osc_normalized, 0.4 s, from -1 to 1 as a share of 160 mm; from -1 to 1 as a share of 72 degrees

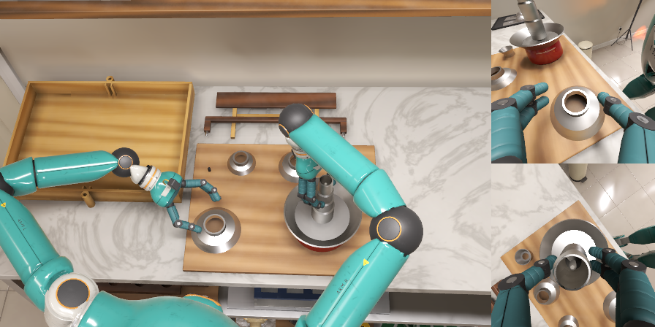R 485 -202 1070, -11 -32 -94, -94 34 0, 46, tips 0 -32 145, 12 31 147, -12 31 147. L 408 76 963, -10 -84 -53, -97 20 -14, 74, tips 0 46 145, 12 -45 146, -12 -45 146. Base. Camera -143 -283 2282, 46 20 -86, 28 -96 -7

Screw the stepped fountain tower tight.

[-0.011, -0.001, 0.006, -0.001, -0.003, 0.584, 0.46, 0.000, 0.033, 0.000, 0.000, -0.042, 0.000, 0.000, -0.046, 0.001, 0.000, 0.000, 0.000, 0.000, 0.000, 0.000, -0.18, 0.000, 0.000, 0.000, 0.000, 0.000, 0.000, 0.000, 0.000, 0.000, 0.000, 0.000, 0.000]
